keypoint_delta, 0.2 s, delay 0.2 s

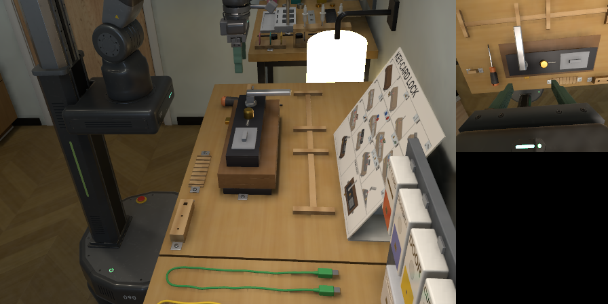R -4 478 1127, 0 100 0, -12 0 -99, 80. Camera 721, -4 56 83, 100 8 0

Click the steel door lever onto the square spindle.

done
